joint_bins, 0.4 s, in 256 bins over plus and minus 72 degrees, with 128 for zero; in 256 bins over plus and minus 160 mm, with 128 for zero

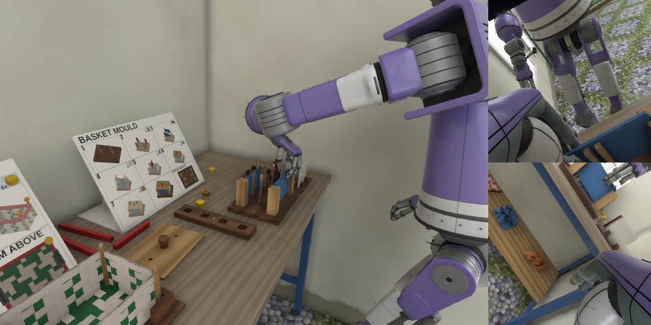R joints -54 19 -4 118 7 -1 -28, 96 -201 769, 31 -18 -93, 80 58 15, 96, tips 15 -12 123, 21 106 124, 4 106 125, -13 107 122. L joints 76 28 -78 71 101 -97 -109, 409 116 915, -2 5 -100, 88 47 0, 2, tips 15 -37 124, 24 -53 125, 6 -54 125, -10 -43 56. Torso joints 515. Base. Camera -193 823 1303, 71 -61 -36, -64 -77 4

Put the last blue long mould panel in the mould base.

128 128 128 128 128 128 128 255 128 128 128 128 128 128 128 128 128 128 128 128 128 127 124 125 129 131 125 0 128 128 128 128 128 128 128 128 128 128 128 128 128 128 128 128
